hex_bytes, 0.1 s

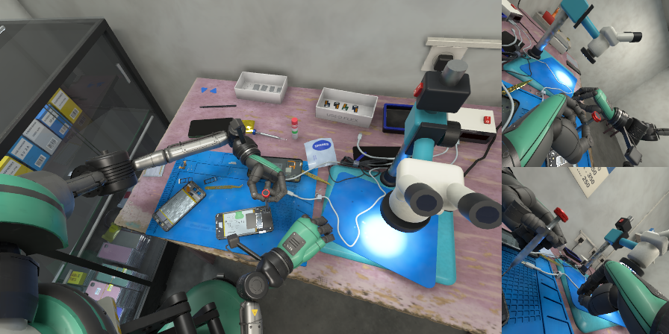R 61 646 215, 49 79 37, 56 -61 56, 0, tips 14 39 124, 22 48 125, 4 50 125, -12 51 122, -28 53 109. L -54 599 263, -14 11 -98, -99 -8 13, 0, tips 18 -37 105, 19 -54 107, 6 -46 62, -10 -43 56, -22 -42 51. Camera 694, -13 84 52, 99 15 0

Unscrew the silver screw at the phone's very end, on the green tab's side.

800800800800800800FF78008008008008008008008008008008008008008008007FF80A7FE6FD7EB812FE6800800800800800800800800800800800800800800800
